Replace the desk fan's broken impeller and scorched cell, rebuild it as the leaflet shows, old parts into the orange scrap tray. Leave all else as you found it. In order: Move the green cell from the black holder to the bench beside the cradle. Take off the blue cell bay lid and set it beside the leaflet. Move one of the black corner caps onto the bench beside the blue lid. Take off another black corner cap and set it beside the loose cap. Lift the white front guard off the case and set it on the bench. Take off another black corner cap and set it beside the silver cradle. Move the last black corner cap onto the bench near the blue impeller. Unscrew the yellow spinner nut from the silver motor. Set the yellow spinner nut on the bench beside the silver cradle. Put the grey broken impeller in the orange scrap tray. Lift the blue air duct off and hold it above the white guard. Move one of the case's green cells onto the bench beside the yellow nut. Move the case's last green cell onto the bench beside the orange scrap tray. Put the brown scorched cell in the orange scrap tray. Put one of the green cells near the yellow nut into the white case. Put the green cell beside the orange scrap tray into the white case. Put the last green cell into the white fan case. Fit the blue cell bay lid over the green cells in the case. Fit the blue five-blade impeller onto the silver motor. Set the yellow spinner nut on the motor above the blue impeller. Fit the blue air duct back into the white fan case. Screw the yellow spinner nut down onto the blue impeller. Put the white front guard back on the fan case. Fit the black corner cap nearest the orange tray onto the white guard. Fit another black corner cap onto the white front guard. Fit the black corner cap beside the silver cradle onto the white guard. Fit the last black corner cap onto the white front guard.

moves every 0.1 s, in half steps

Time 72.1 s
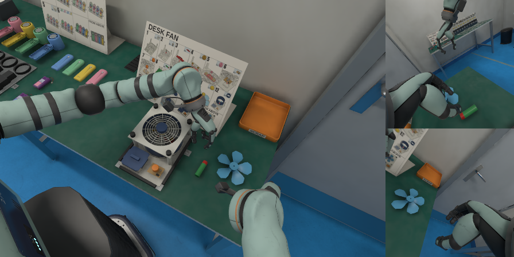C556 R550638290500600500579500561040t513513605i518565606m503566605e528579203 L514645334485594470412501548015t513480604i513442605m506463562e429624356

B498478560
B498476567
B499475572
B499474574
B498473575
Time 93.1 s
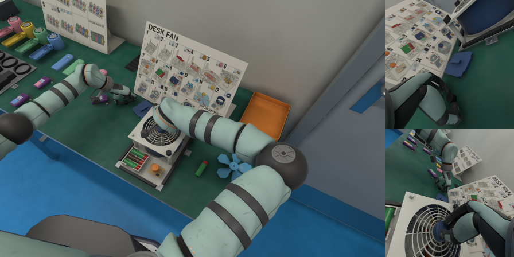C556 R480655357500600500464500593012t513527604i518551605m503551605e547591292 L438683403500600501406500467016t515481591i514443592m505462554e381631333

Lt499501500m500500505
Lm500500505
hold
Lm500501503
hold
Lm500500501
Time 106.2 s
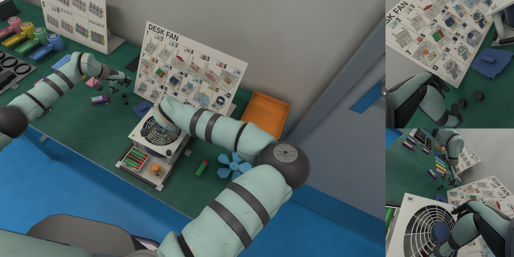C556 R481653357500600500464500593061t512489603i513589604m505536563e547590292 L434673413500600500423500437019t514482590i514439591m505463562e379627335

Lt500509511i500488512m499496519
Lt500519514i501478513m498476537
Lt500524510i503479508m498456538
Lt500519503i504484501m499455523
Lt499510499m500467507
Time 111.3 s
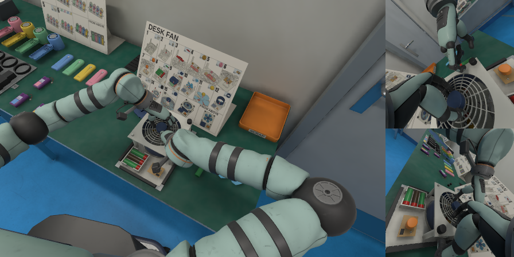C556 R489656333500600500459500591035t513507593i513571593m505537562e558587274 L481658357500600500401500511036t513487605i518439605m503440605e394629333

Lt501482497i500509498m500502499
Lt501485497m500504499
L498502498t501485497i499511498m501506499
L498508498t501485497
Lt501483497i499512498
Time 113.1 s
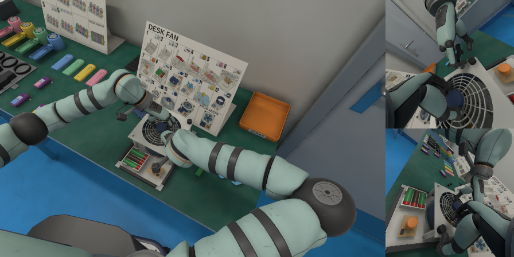C556 R489656333500600500459500591019t514517591i514561591m505537562e558587274 L481658357500600500401500511032t512484604i518440605m503440605e394629332

R498498500t501509497i502489496m500500497
R498510500t501500500i500501500m500500501
R498522502t500498501m500500501
R498524502i499506502
R498522500
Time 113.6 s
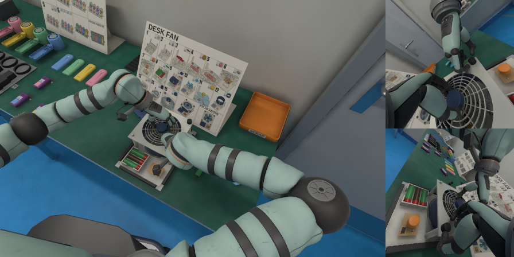C556 R489660333500600500459500591018t514518591i514560591m505537562e557590275 L481658357500600500401500511032t512484604i518440605m503440605e394629332

R498512498
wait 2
Rt500503500i500498500
Rt500505500i500495501
Rt501505500
Ri501495500
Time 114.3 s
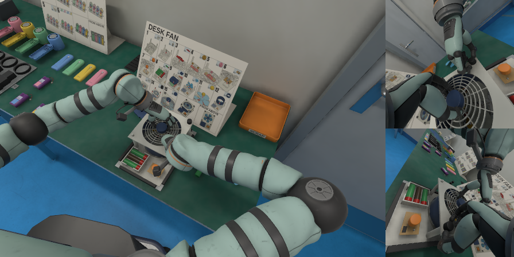C556 R489662333500600500459500591013t514522591i514557592m505537562e557591275 L481658357500600500401500511032t512484604i518440605m503440605e394629332

Ri501494500
Rt500502500i501494500
Rt500502500i500495500 Lt503479495m500506499
Rt499498500
Rt500504498i501494497m500500499
Rt501511495i502489493m500500497
Rt502517492i503485490
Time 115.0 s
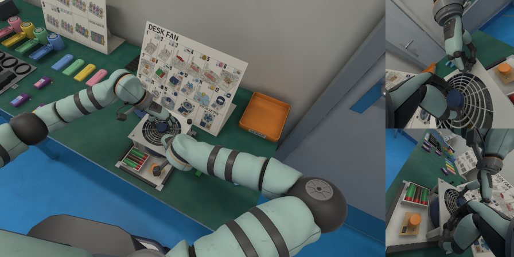C556 R489662333500600500459500591007t514525590i515550592m505537561e557591275 L481658357500600500401500511032t513484604i518439605m503440605e394629332

Rt502515493m500500497
Rt502512495i503487493m500500497
Rt501509496i502489494
Rm500500497
R498496498t501507497i502491495
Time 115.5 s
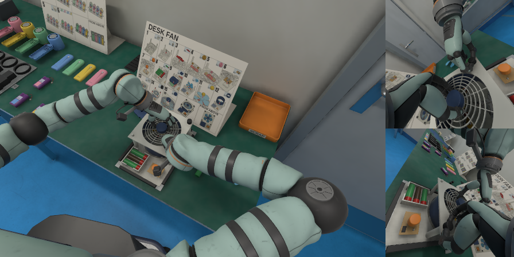C556 R489662333500600500459500591006t515525591i517550592m505537557e558591275 L481658357500600500401500511032t513484604i518439605m503441605e394629332

R496492497t500509496i500490494m500500497
R496486497t501510495i500488493
R498480498t501512494i501486491m500500498
R498478498t501513493i501485490m500501498
R496482499t502514493
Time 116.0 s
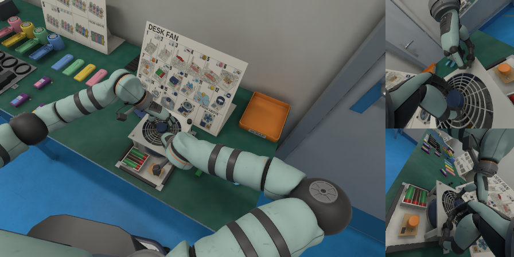C556 R489658333500600500459500591006t515525590i517550592m505537553e558589274 L481658357500600500401500511032t513484604i518439605m503440605e394629332

R498486500i501484490
R500490500
hold
hold
Rt501515493
R500496500t501514493i504485490
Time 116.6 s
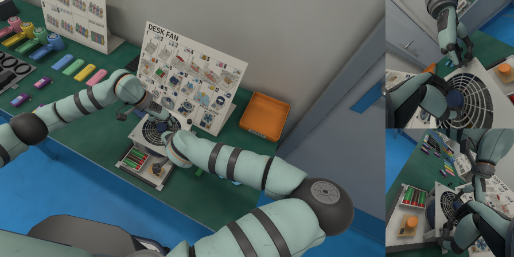C556 R489657333500600500459500591006t516525590i515550592m505538553e558588274 L481658357500600500401500511032t513484604i518439605m503440605e394629332

R507486505t500512494i503487491
R520478513t500510495i503488492
R545486527t500509496i502489493
R567500538t500508496i502490494
R577524543t500507497
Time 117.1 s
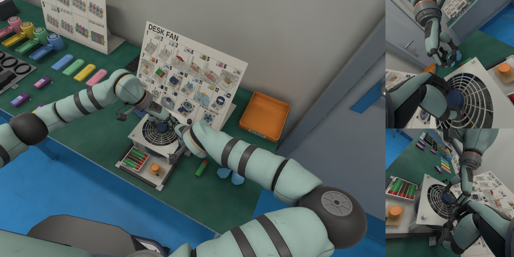C556 R501656340500600500459500591006t515525590i515550592m505538553e559586269 L481658357500600500401500511032t513484604i518439605m503440605e394629332

R575546543i502491495
R567562540
R562570535
R552568530t499506497
R541560522i501492495
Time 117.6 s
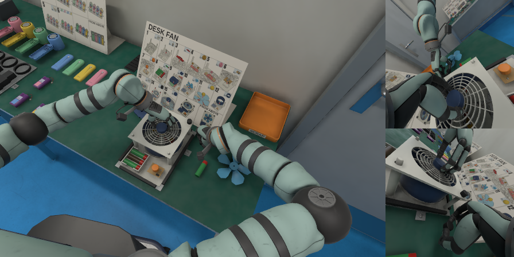C556 R519674350499600499459500591006t515525590i515550592m505538553e559593272 L481658357500600500401500511032t513484604i518439605m503440605e393629332

R525552512e491524523
R507544505
R500530500
R498520498t500504498i501494496
Rt500501499i500498499
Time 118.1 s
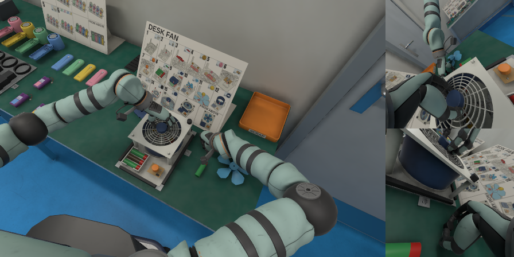C556 R521683351500600500459500591006t515525590i515550592m505538553e558599275 L481658357500600500401500511032t513484604i518439605m503440605e394629332

Rt500499500i500501500
Rt500498500i500501500
Rt500497500i500502500
Rt500497500i500502500
Rt499494500i499507499m500500502
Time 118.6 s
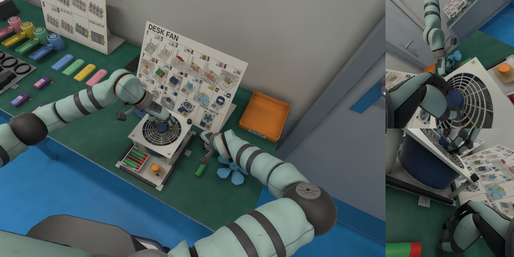C556 R521683351500600500459500591011t515522590i515553592m505538553e558599275 L481658357500600500401500511032t513484604i518439605m503440605e394629332

Rt499494500i499509499m500499505
Rt499497500i499507499m500498506
Rm500499506
Rm500500505
hold
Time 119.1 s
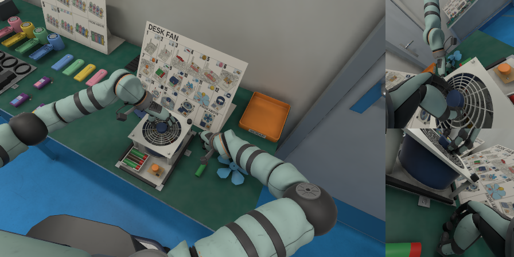C556 R521683351500600500459500591019t514518590i514561591m505536560e558599275 L481658357500600500401500511032t513484604i518439605m503440605e394629332

hold
R496472499m500500501
R496446499
R489430506500502500500
R480422513500506500500
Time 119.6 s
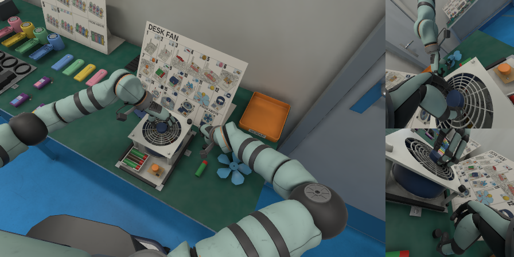C556 R520672352500600500461500592019t514518590i514561591m505536562e558594273 L481658357500600500401500511032t513484604i518439605m503440605e394629332

R475416519500508500500
R471416522500510500500
R468428524500512500500
R466444527500512500500
R461466533500514500500
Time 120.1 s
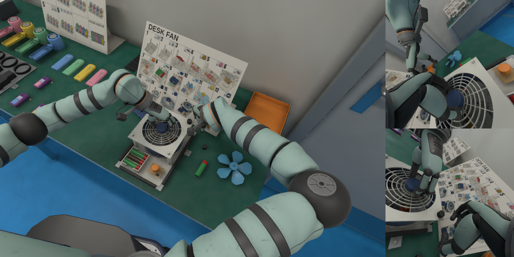C556 R512653360500600500471500596019t514518590i514561591m505536562e556586276 L481658357500600500401500511032t513484604i518439605m503440605e394629332

R459486534500514498500
R466504527500512498500
R477516517500508500500
R489514506
hold
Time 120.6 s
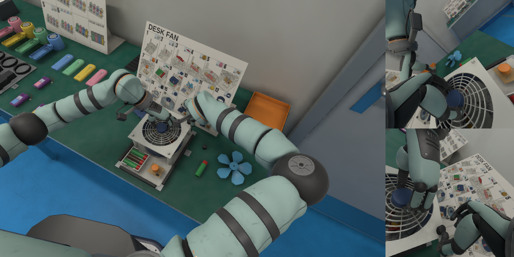C556 R506655365500600500478500598019t514518590i514561591m505536562e552588285 L481658357500600500401500511032t513484604i518439605m503440605e394629332

hold
R498496498
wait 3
R498510498
R498522498
R498526500
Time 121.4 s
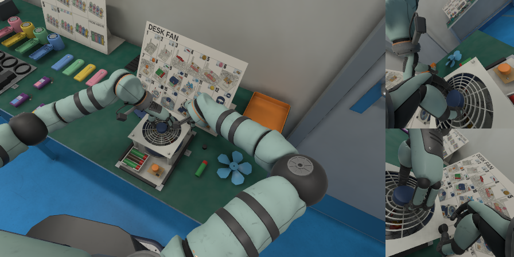C556 R506658365500600500478500598019t514518590i514561591m505536562e552589285 L481658357500600500401500511032t513484604i518439605m503440605e394629332

R498522500
R496512497
hold
hold
Rt500503500i500497500
Rt500505500i500495500
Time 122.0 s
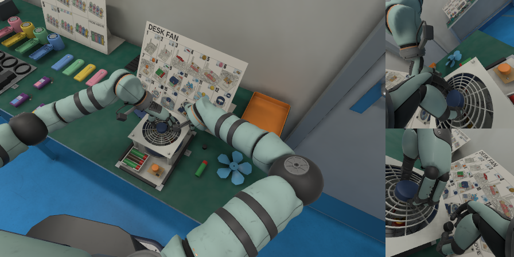C556 R505662365500600500478500598019t514518590i514561591m505536562e551591286 L481658357500600500401500511032t513484604i518439605m503440605e394629332

hold
Ri500495500
Ri501495500
Rt501501500i501495500
Rt501502500i501495500
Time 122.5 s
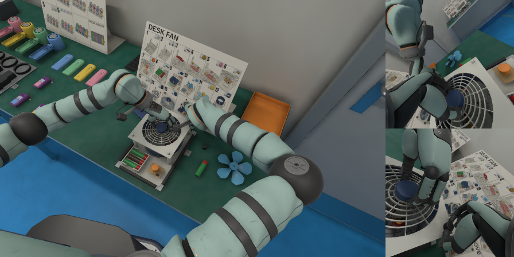C556 R505662365500600500478500598009t514523590i515553591m505536562e551591286 L481658357500600500401500511032t513484604i518439605m503440605e394629332

Rt500503500i500495500
Ri499500500 Lt501479495m501506498
Rt500505498i501495497m500500499
Rt501511494i502489493m500500497
Rt502515492i504484490
Ri503485491m500500497
Rt502515493i503486492m500500497
Rt501510496i502490495
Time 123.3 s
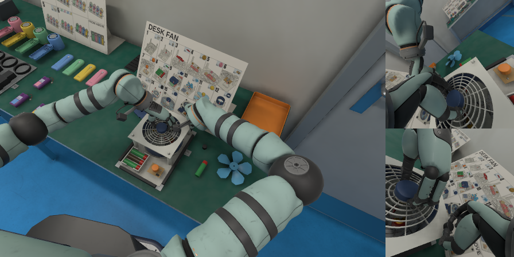C556 R505662365500600500478500598006t515525590i515551591m505536558e551591286 L481658357500600500401500511032t512484604i518439605m503440605e394629332

Rt500507497i501492497m500500497
hold
Rm500500497
R498492500t501507497
R498486500
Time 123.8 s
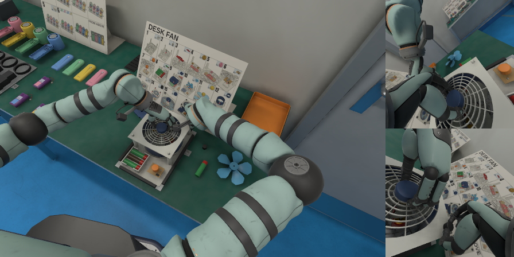C556 R505661365500600500478500598006t514525591i515551592m505536554e551591286 L481658357500600500401500511032t512484604i518439605m503440605e394629332

R498482500t501508496i502491495m500501499
R498478498t501510495i502490494
R498478498t501512494i503489493m500501499
R498482498t501513494i503487492
R498490500t501509496i501491495
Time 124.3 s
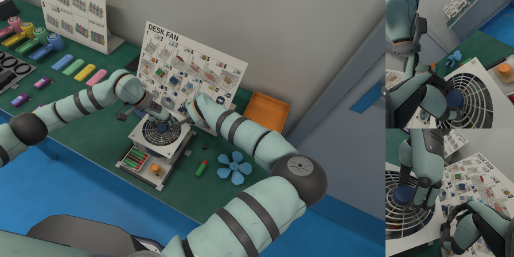C556 R506657365500600500478500598006t514525591i518550592m505538553e552589285 L481658357500600500401500511032t512484604i518439605m503440605e394629332

Rt502507497i499493496
hold
hold
R508486497500502500500t500506497i500494497 Lt503479495
R523478495500504500500t500505497i500495497
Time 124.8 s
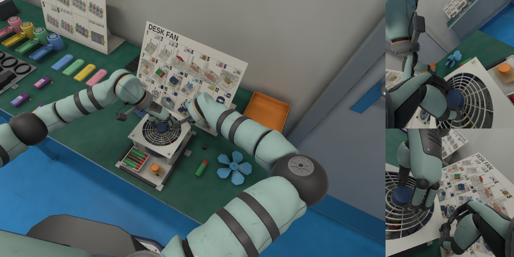C556 R506656365500600500478500598007t515525591i516550592m505538553e552588284 L481658357500600500401500511032t512484604i518439605m503440605e394629332

R547482495500506500500
R570494494500508500500t501504498i501496498
R584506492500508500500
R588518490500510498500t501503498m500500501
R586536490500510498500t500504498
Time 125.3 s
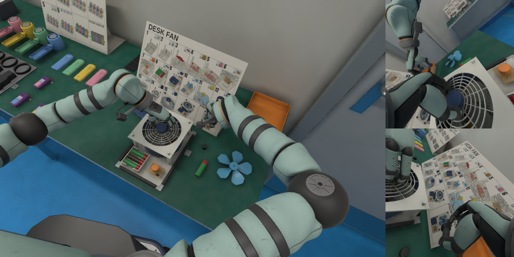C556 R526657363500600500486500599007t515525591i515550592m505538553e557588276 L481658357500600500401500511032t512484604i518439605m503440605e394629332

R578552491500508500500i501495498e507520491
R570562494500506500500t500505497i501494497
R564566493500506498500t500506497m500500499
R550560493500506498500i501493496
R537550495t500507497
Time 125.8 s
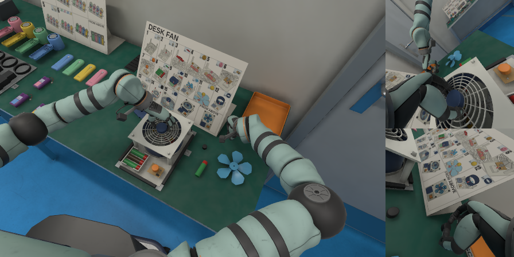C556 R545673361500600500492500600007t515525591i515550592m505538553e558595274 L481658357500600500401500511032t513484604i518439605m503440605e394629332

R521544497
R506538499502502498500
R500526498t501505497i501494497
R496514497500500500500t501503498i501496498
R496508497t500501500i500498499
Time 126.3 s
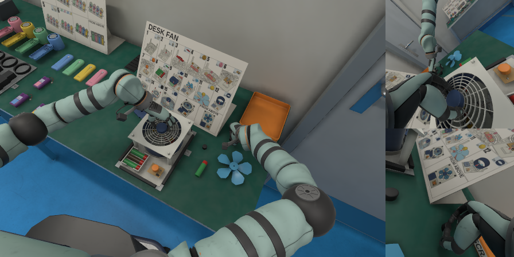C556 R548682361501600501493499600006t514526590i515551592m505538553e558600275 L481658357500600500401500511032t513484604i518439605m503440605e394629332

Rt500499501i500499500
Rt500498501i500501500
Rt500496501
Rt500496502i500502500
Rt500493501i499507500m500500502
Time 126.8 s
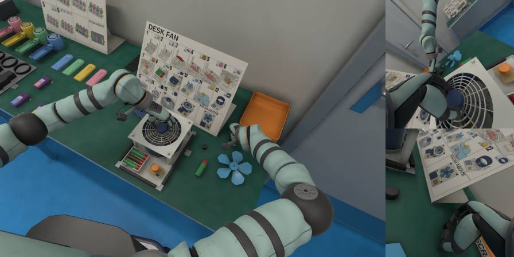C556 R548683361500600500493500600010t514523590i515553592m505538553e558601275 L481658357500600500401500511032t513484604i518439605m503440605e394629332

Rt500494500i499509499m500499505
Rt500497500i499506500m500498506
Rm500499506
Rm500500505
hold
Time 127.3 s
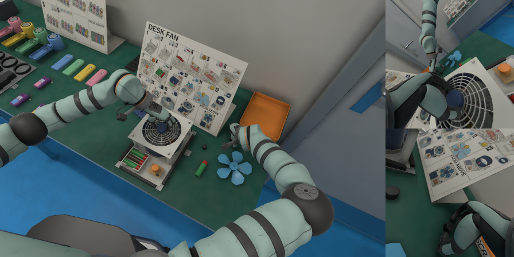C556 R548683361500600500493500600018t514518591i514561592m505536560e558601275 L481658357500600500401500511032t513484604i518439605m503440605e394629332

hold
hold
Rm500500501
R496498499
hold
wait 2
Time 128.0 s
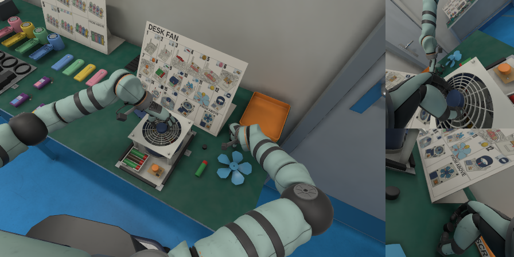C556 R548683361500600500493500600018t514518591i514561592m505536562e558601276 L481658357500600500401500511032t513484604i518439605m503440605e394629332

R496480497 L498498500t502480496
R496464497 L498492498
R496462497 L496486497t502481496i499512497m501505499
R496466497 L496480497t502482496
R496478497 L496478497
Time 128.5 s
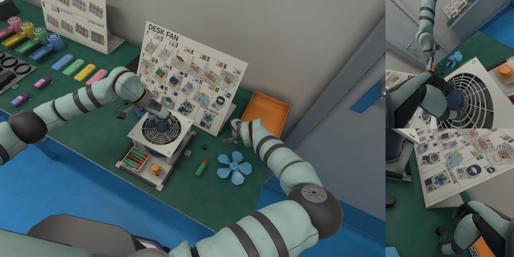C556 R548676361500600500493500600018t514518591i514561592m505536562e559597273 L481656357500600500401500511032t513484605i518439605m504440605e393627333

L498480498
L498488498
hold
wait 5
Ri500501501
Rt500496507i500507508m499501510
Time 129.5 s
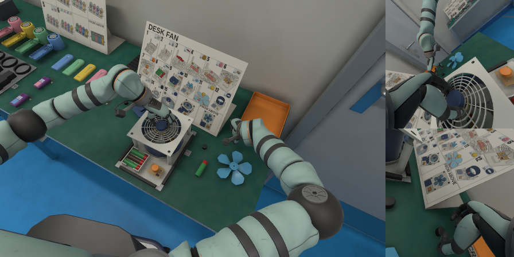C556 R548676361500600500493500600018t514518591i514561592m505536562e559597273 L481654357500600500401500511032t513484605i517439605m504440605e393626333

Rt500486513i501518513m498512529
Rt501476512i502523510m498531539
Rt501476506i504518505m499549532
Rt499484500m500538515
Ri502505499m500524502 Lt501483496i500511497
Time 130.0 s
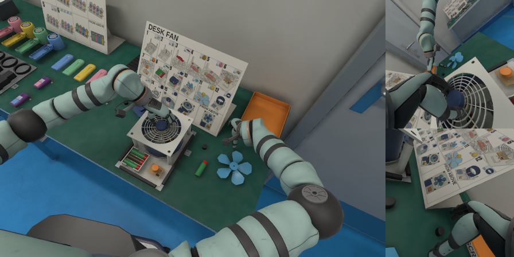C556 R547676361500600500493500600081t514491604i517587605m503581606e559597273 L481654357500600500401500511032t513484605i517439605m504440605e393626333

Rm500511499
Rt499499500m500507500
hold
hold
hold
R498462498 L482488501
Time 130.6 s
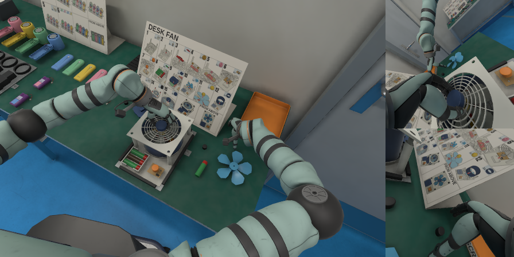C556 R547676361500600500493500600081t513489603i517589604m503590605e559597273 L481654357500600500401500511032t513484604i518439605m504440605e393626333

R498432498 L465480503
R494430497 L449484505
R494438497e496460497 L436494507
R492444499t500502501i500494502m500498500e484432514 L432498510e471506506
R482450497500510500500t500507502i500487502m500492500e480432515 L417498512e433510502
